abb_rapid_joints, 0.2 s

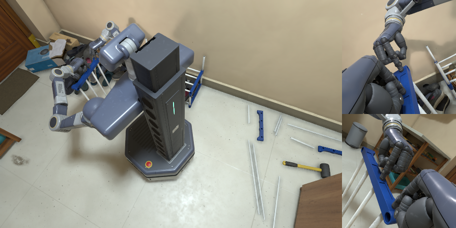R joints -2 62 25 44 43 -101 -76, 626 -80 584, 2 46 -89, 21 87 45, 0, tips 21 44 80, 17 48 125, 6 44 74, -10 40 67, -22 38 60. L joints 30 67 -70 66 110 -53 -52, 597 7 584, 8 -45 -89, -34 83 -45, 0, tips 21 -44 81, 17 -49 125, 7 -43 75, -10 -40 66, -22 -39 60. Torso joints 171. Base. Camera -466 295 1586, 35 -33 -88, -75 -66 -5
T_ROB_R: MoveAbsJ [-2.1,61.7,25.2,44.1,43.1,-101.1,-76.2], vmax, fine, tool0;
T_ROB_R: g_MoveTo 0.0;
T_ROB_R: Set_thumb [21.4,43.7,80.3];
T_ROB_R: Set_index [17.4,48.4,124.8];
T_ROB_R: Set_middle [5.9,43.9,74.5];
T_ROB_R: Set_ring [-9.8,39.9,66.6];
T_ROB_R: Set_little [-22.1,38.3,59.8];
T_ROB_L: MoveAbsJ [29.9,67.3,-70.4,66.1,110.5,-53.0,-51.5], vmax, fine, tool0;
T_ROB_L: g_MoveTo 0.0;
T_ROB_L: Set_thumb [20.9,-44.1,80.5];
T_ROB_L: Set_index [16.9,-49.3,125.0];
T_ROB_L: Set_middle [6.6,-43.4,74.5];
T_ROB_L: Set_ring [-9.8,-39.9,65.9];
T_ROB_L: Set_little [-22.5,-38.6,59.7];
Set_torso [170.7];
Set_base [0.0,0.0,0.0];

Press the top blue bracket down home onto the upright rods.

T_ROB_R: MoveAbsJ [-1.9,61.1,25.2,43.3,42.9,-100.6,-77.1], vmax, fine, tool0;
T_ROB_R: Set_thumb [21.8,44.0,80.3];
T_ROB_R: Set_index [16.8,47.9,124.5];
T_ROB_R: Set_middle [5.9,43.9,74.4];
T_ROB_R: Set_ring [-9.6,39.6,66.6];
T_ROB_R: Set_little [-22.1,38.3,59.7];
T_ROB_L: MoveAbsJ [29.8,66.3,-70.6,65.3,110.1,-53.0,-52.6], vmax, fine, tool0;
T_ROB_L: Set_thumb [21.3,-44.2,81.3];
T_ROB_L: Set_index [17.0,-47.6,124.8];
T_ROB_L: Set_middle [6.6,-43.4,74.4];
T_ROB_L: Set_ring [-9.8,-39.9,66.6];
T_ROB_L: Set_little [-22.2,-38.6,59.9];
Set_torso [169.9];
